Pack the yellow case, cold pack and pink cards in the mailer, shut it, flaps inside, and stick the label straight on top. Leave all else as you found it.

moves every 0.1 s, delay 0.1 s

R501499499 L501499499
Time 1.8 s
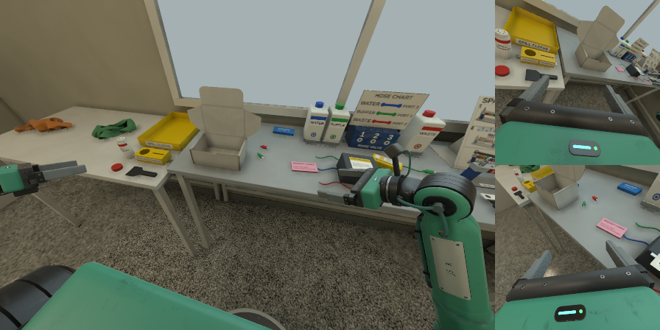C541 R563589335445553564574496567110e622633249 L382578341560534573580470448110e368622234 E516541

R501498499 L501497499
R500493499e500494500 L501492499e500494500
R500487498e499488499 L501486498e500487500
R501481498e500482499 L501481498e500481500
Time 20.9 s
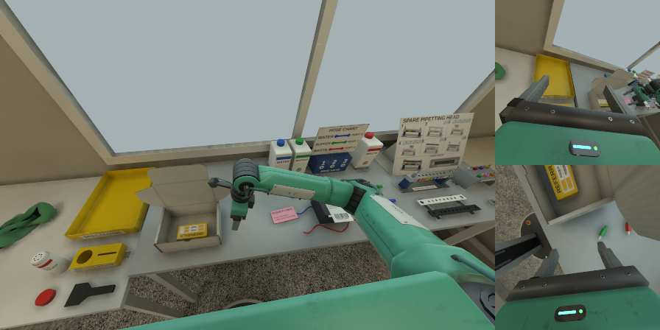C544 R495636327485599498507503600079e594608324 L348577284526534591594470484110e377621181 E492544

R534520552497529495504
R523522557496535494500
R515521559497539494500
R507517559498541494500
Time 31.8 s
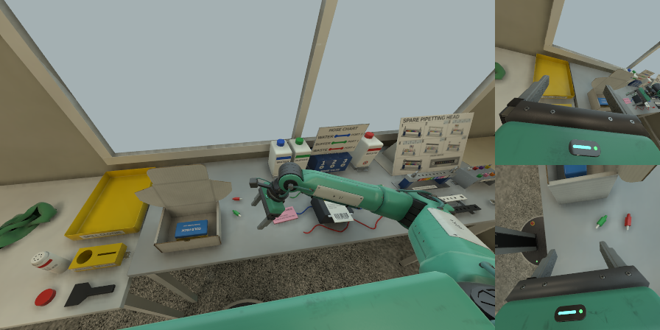C544 R513641330456589490479500598086e627602307 L348577284526534591594470484110e377621181 E492544

R561511520499498506505
R558511520499498506500
R553510518500498505500
R540508514500499504500
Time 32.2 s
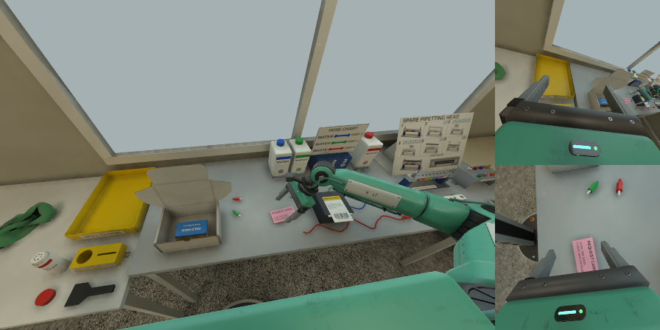C544 R539645339448585487477501597091e644593291 L348577284526534591594470484110e377621181 E492544

R527505509500499503500
R513503504
hold
hold
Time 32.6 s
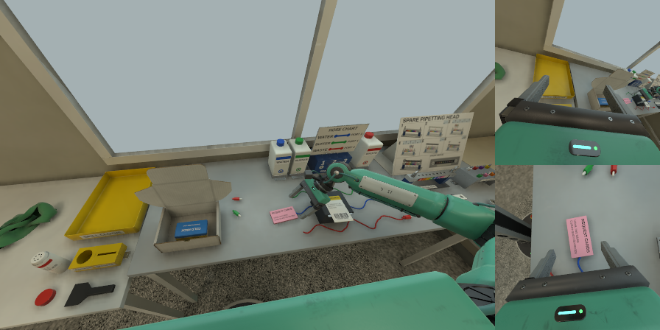C544 R551648343444582486475500597091e648589285 L347577284526534591594470485110e377621181 E492544

hold
hold
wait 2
R499499499
hold
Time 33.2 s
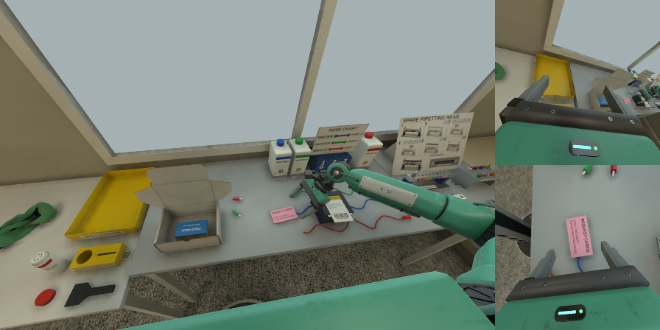C544 R551648343444582486475500597091e648589285 L348577284526534591594470485110e377621181 E492544

hold
hold
R497504498
R492510498500500500497
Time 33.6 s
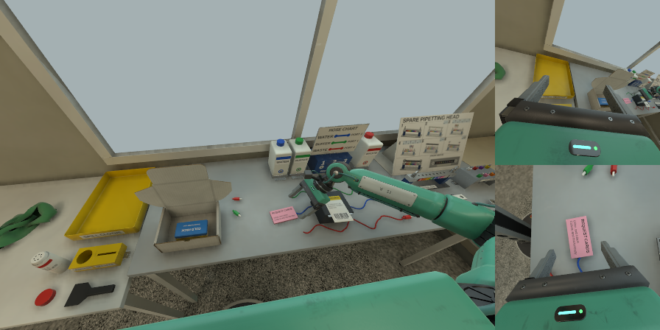C544 R551648343444582486475499597091e648589286 L348577284526534591594470485110e377621181 E492544

R485518497
R481523497500500500489
R482524496
R486520496500500500497
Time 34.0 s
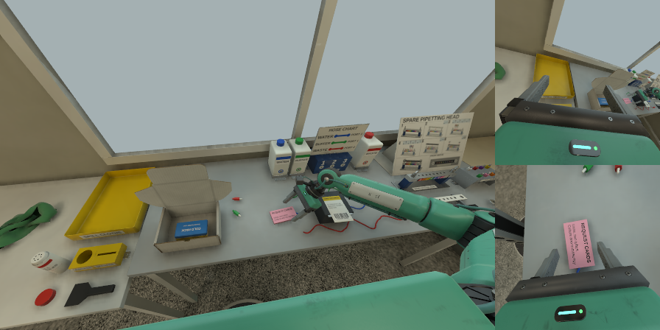C544 R544657342444582486475500597077e645595288 L348577284525534591594470485110e377621181 E492544

R491514496
R495508497
R498503498
hold
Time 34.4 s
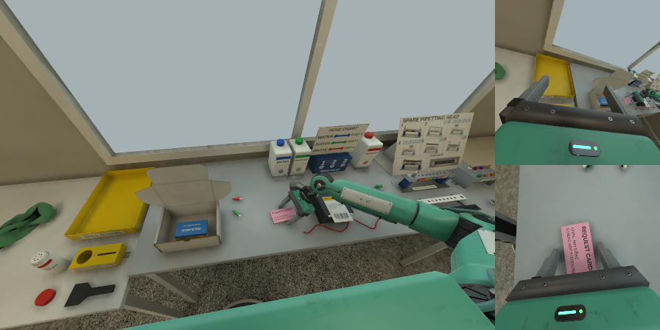C544 R540662341445582486475500597074e642599289 L348577284526534591594470485110e377621181 E492544

R500500499500500501478
hold
R500500500501500500500
hold
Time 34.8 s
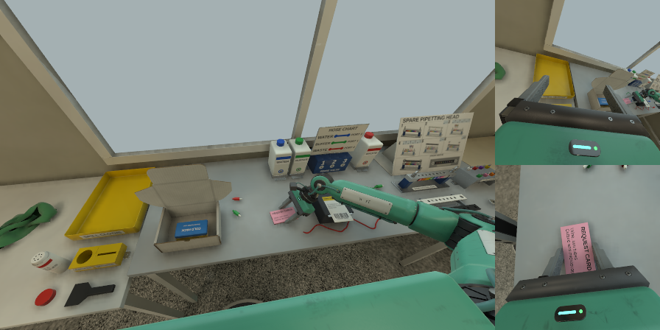C544 R540662341444582485475500597057e642599289 L348577284526534591594470485110e377621181 E492544

hold
hold
R500496500500500500492
R499491500
R497482499
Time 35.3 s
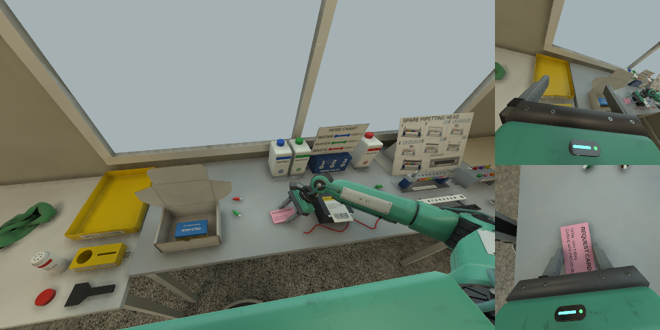C544 R540661341445582486475500597057e642599290 L348577284526534591594470485110e377621181 E492544

R492475497500501500500
R479473493500502500500
R464477489500502501500e488503516
R451481485500503501500
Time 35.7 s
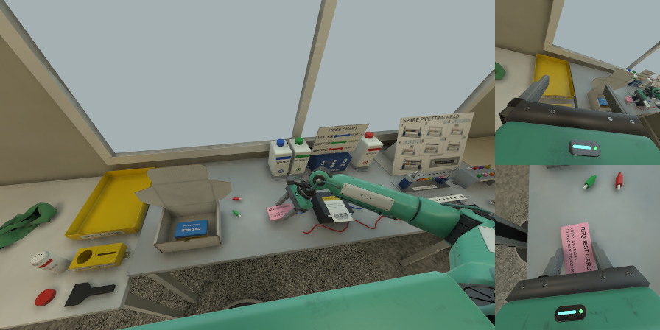C544 R534652340444582487477500597057e641598292 L348577284525534591594470485110e377621181 E492544

R443483482500503501500
R441482480500503500500
R442479480500503500500
R443478480
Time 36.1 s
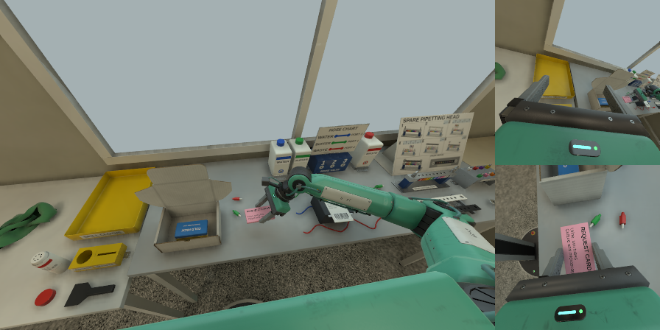C544 R510644332444582490481500598057e630604302 L348577284525534591594470485110e377621181 E492544

R442479480500502501500
R441482480499502501500
R441485481
R440490485500501501500
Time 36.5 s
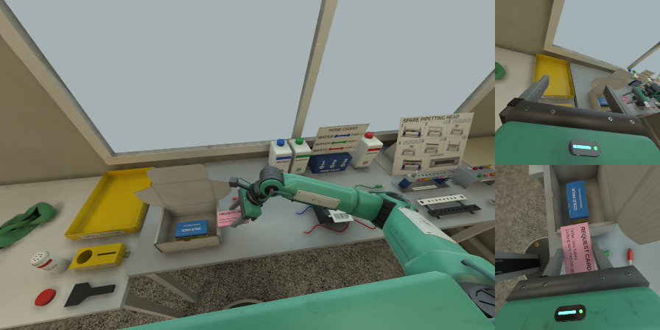C544 R485636324444582491484500599057e610611314 L348577284525534591594470485110e377621181 E492544

R439492489500502501500
R441495493
R446496497500502500500
R459498500
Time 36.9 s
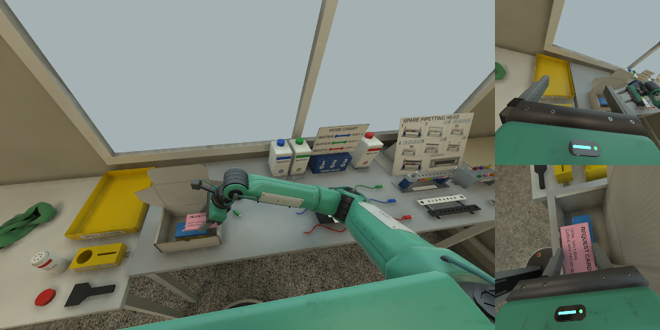C544 R459634320443582492486500599057e584615322 L348577284525534591594470485110e377621180 E492544

R474499500
R489498500
hold
R502499500
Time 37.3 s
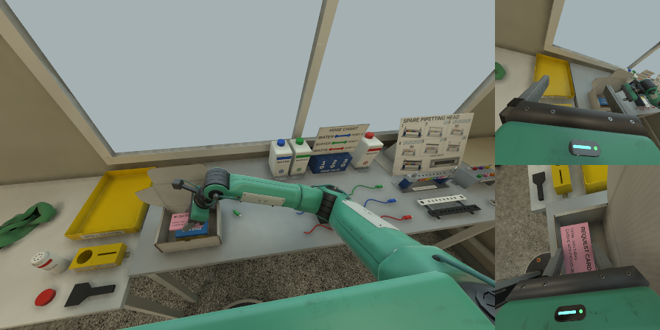C544 R449633320443582493487500599057e571615324 L348577284526534591594470485110e378621180 E492544

hold
hold
hold
hold
R502499499
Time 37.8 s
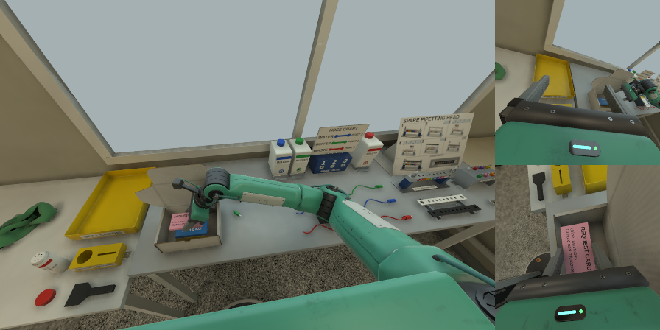C544 R449633321443582493487500599057e571615324 L348577284526534591594470485110e377621180 E492544

hold
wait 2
R501504501
R500511502
R499522503
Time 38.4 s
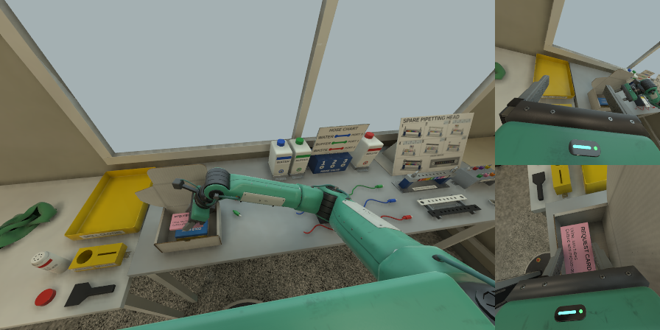C544 R449634321443582493487500599057e571615324 L348577284526534591594470485110e377621181 E492544

R499529503501499500500
R500531502
R501526501
R502517500
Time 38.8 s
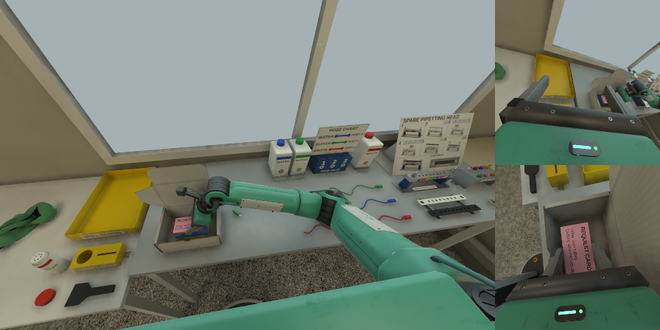C544 R448645322443582492486499599057e572619321 L348577284526534591594470485110e377621180 E492544

R502508500500500500516
R501503500
hold
hold
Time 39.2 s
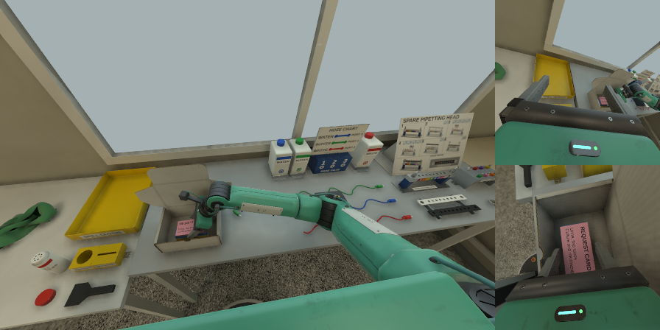C544 R448651323444582492486500599073e572621320 L348577284526534591594470485110e377621181 E492544

hold
hold
R501491498
R502483498
R508472497
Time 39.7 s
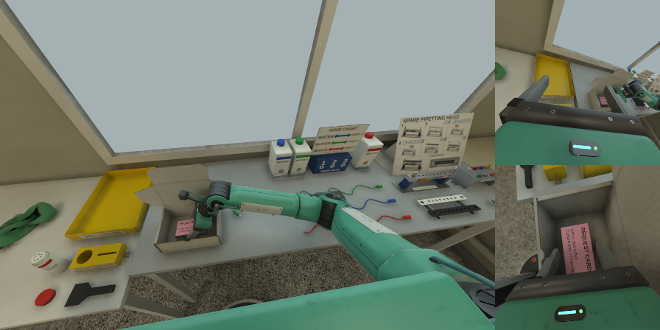C544 R448648322443582492486500599073e572621320 L348577284526534591594470485110e377621180 E492544

R517466497500500500496
R532465496
R545467496500500500497
R555469497
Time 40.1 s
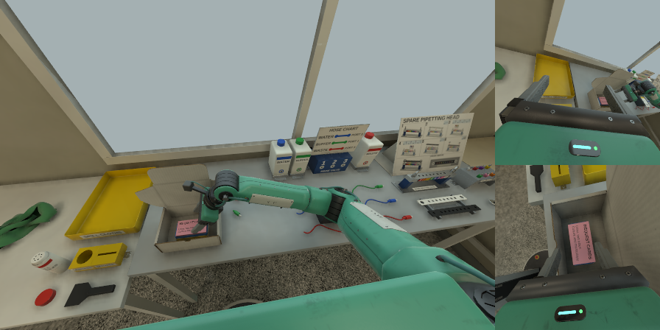C544 R458635321444582493486499599065e578616323 L348577284526534591594470484110e378621180 E492544

R559469498500500499497
R558466500
R555462502500500499495
R551458505
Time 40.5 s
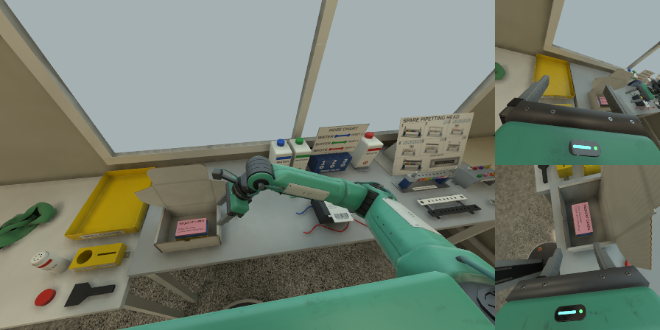C544 R481621321444583493486499599057e598608322 L348577284526534591594470484110e377621180 E492544

R547453507500500499495
R540448509
R535444510500499498494
R529440509
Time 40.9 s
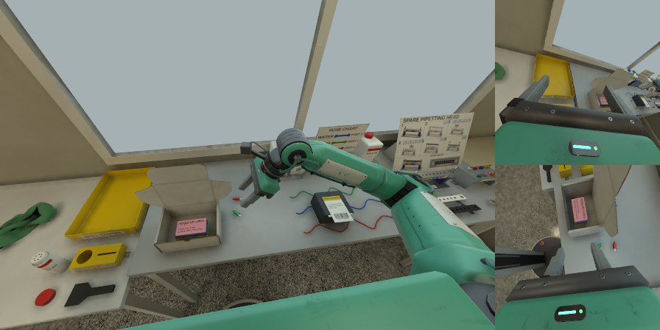C544 R500601325445583493487499599047e614595320 L348577284526534591594470484110e377621181 E492544

R524438507500500498494
R519436505
R514434503500500499493
R509434502500500499500
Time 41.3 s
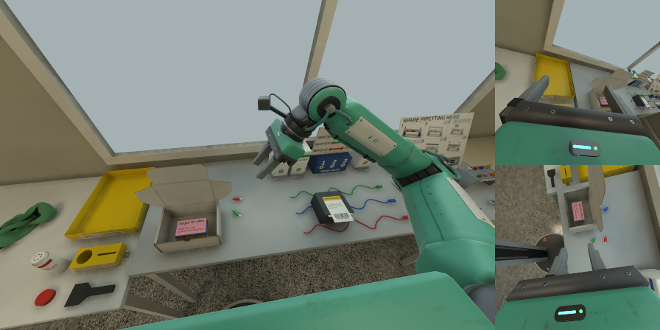C544 R509574327447585493486499599034e618580324 L348577284526534591594470485110e377621181 E492544

R505434502500500498492
R500437502
R497442502500500499500
R497456501500500499500
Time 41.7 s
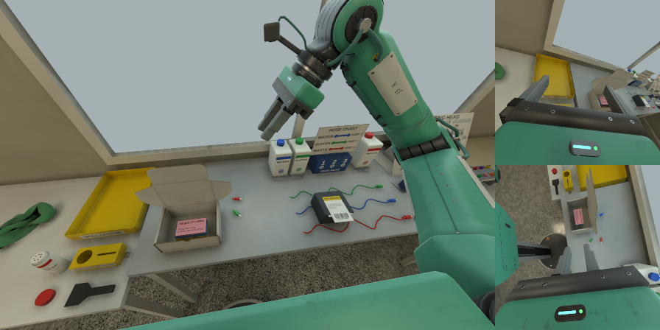C544 R510547328449586494487499599026e612563330 L348577284525534591594470485110e377621180 E492544

R499471500
R500486499
R502495499500500500500
hold
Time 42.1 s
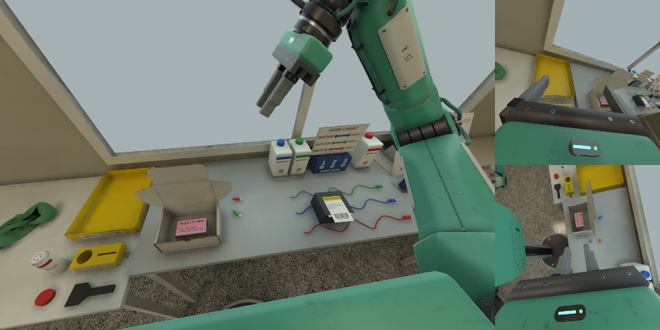C544 R509536329450586494486500599026e606553333 L348577284526534591594470485110e377621180 E492544

hold
hold
R501500499 B493504500
B482511500
B469519500
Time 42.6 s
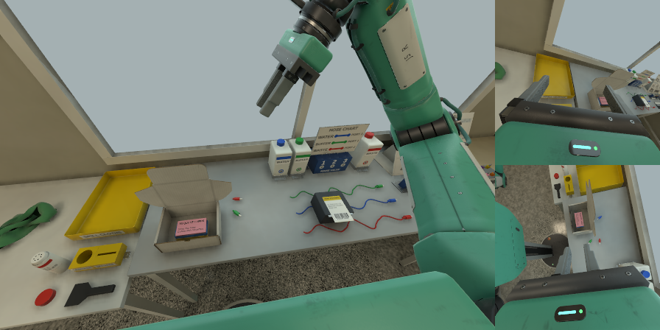C544 R509537329450586493486500599026e606553332 L348577284526534591594470485110e377621179 E492544

B459524500
R497497493 B451528500
B448530500
B450530500
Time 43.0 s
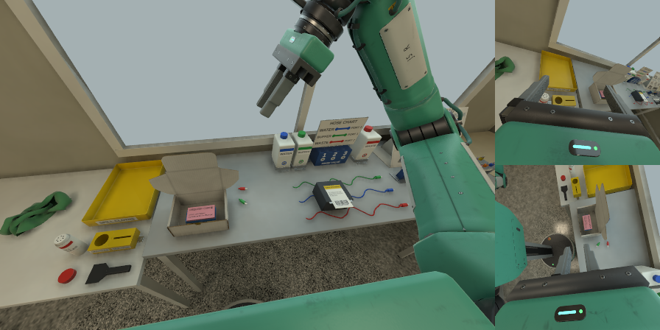C544 R509536328450586494486500599026e606553333 L348577283525534591594470485110e377621180 E492544

B455527500
B463522500
B474515500
B487507500
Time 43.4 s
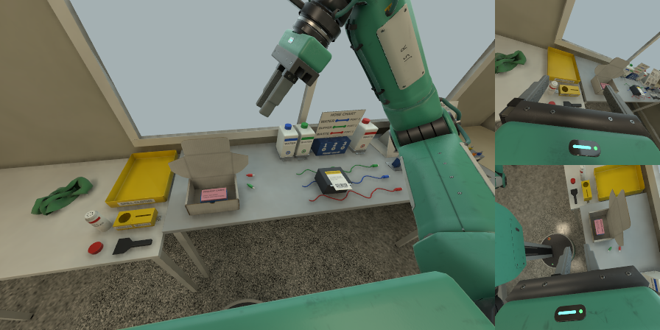C544 R509536329450587494486500599026e607553334 L348577285526533591594470484110e378621182 E492544

hold
hold
hold
hold
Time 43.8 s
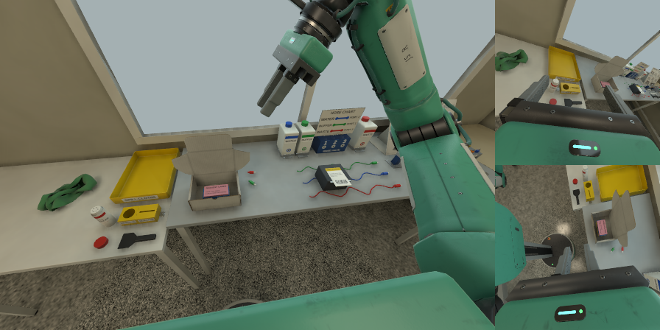C544 R510537329450586493487500599026e606553333 L348577284525534591594470485110e377621181 E492544

hold
hold
hold
hold
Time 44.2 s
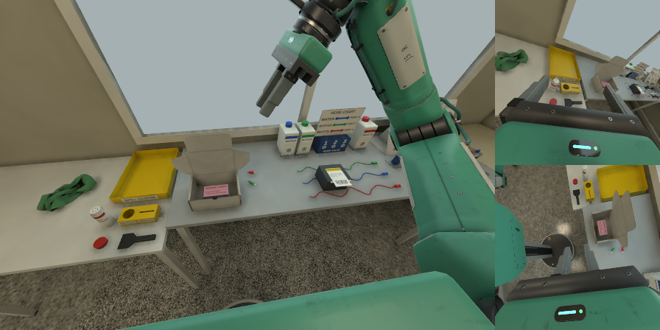C544 R509536329450587494486500599026e606553334 L348577284526533591594470484110e377621181 E492544

hold
hold
R501500498 L501500498
R501504498e500505500 L501504498e500505500
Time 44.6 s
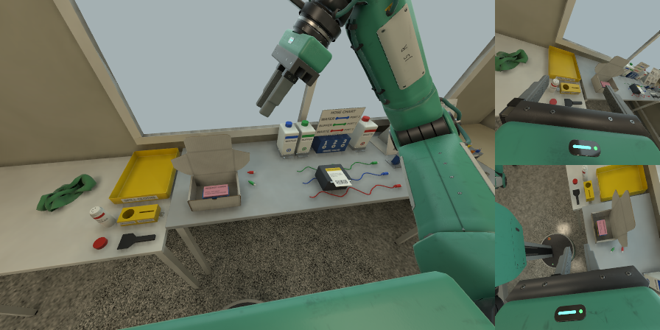C544 R509537329450586493486500599026e606553333 L348577284526534591594470485110e377621180 E492544

R502509499e500510500 L501509499e499510500
R502514499e499515500 L501513499e498514501
R502517499e499519500 L502516500e499518501
R501521499e500522500 L502520499e500521500
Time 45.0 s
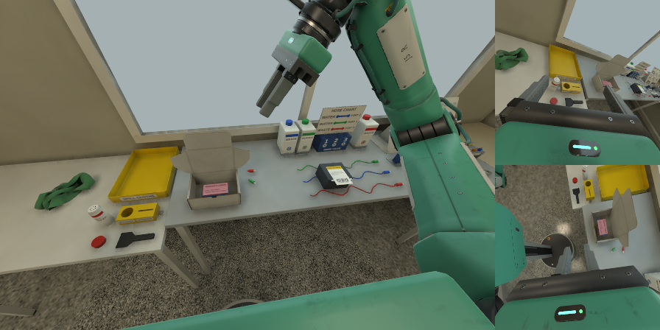C544 R509537329450587493486500599026e606553333 L347577284526534591594470485110e377621180 E492544

R501525499e501524500 L501524499e502523500
R502525499e501525500 L501525499e503523500
R502522499e501523500 L501522499e501521500
R502520498e500521500 L502519499e499520500
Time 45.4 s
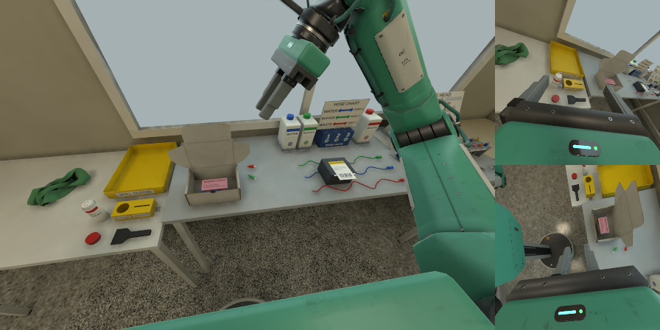C544 R509538329450586493486500599026e606554333 L348579284526534591594470484110e378622180 E492544

R501519498e500520500 L501519499e499520500
R501518499e499520500 L501518499e499520500
R501519499e499521500 L501519499e499520500
R502520499e499521500 L502519499e499520500
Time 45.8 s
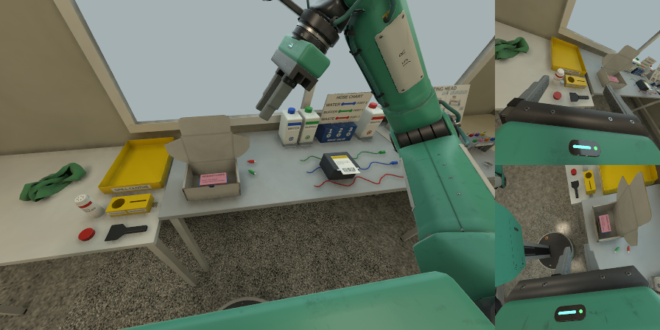C544 R509538329450586493486500599026e606554333 L348579284525534591594470485110e378622180 E492544

R502521499e500522500 L502520499e500521500
R502520499e500521500 L501519499e499520501
R501519499e499520500 L501518499e499520501
R501520499e500520500 L501519499e500520500
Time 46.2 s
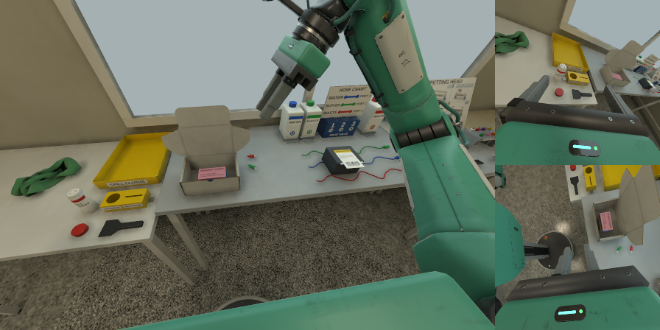C544 R509538329450586493486500599026e606554333 L348579284526534591594470485110e378622180 E492544

R501520499e500520500 L501519499e500520500
R502519499e500520500 L501519499e499520500
R502519499e499521500 L501519499e499520500
R501519499e499521500 L501519499e499520500
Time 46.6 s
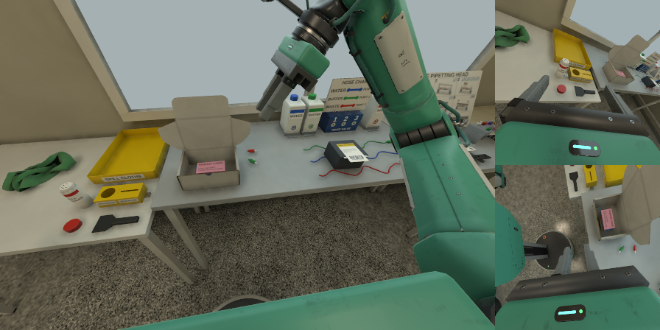C544 R509538329450587493486500599026e606554333 L348579284526534591594470485110e378622180 E492544

R501519499e499521500 L501519499e499520500
R501520498e500521500 L501519499e499521501
R501521498e500522500 L502520499e500521501
R501520499e500521500 L502519499e500520500
